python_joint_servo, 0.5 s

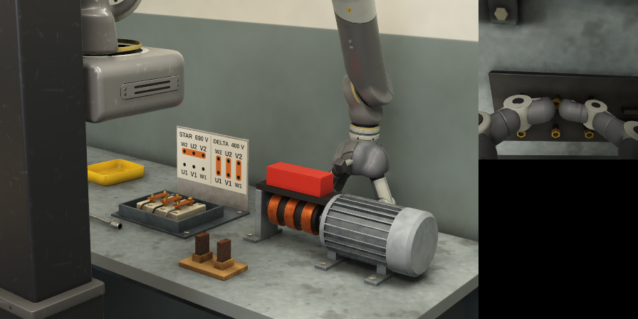R joints 25 72 21 80 -44 40 -89, 660 -96 28, 0 4 -100, -1 100 4, 3, tips 0 -15 158, 30 117 164, 0 11 160, -30 118 163. Torso joints 942. Base. Camera -714 -910 573, 74 62 -26, 64 -77 1
arm.servo_j([0.428, 1.264, 0.372, 1.397, -0.771, 0.690, -1.553])
arm.gripper.move(0.003)
arm.move_thumb(0.000, -0.015, 0.158)
arm.move_index(0.030, 0.117, 0.164)
arm.move_middle(0.000, 0.011, 0.160)
arm.move_ring(-0.030, 0.118, 0.163)
torso.move(0.942)
base.move(0.000, 0.000, 0.000)

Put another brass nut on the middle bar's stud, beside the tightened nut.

arm.servo_j([0.437, 1.220, 0.381, 1.427, -0.766, 0.709, -1.561])
arm.gripper.move(0.001)
arm.move_thumb(0.000, -0.011, 0.156)
arm.move_index(0.030, 0.112, 0.168)
arm.move_middle(0.000, 0.006, 0.158)
arm.move_ring(-0.030, 0.103, 0.172)
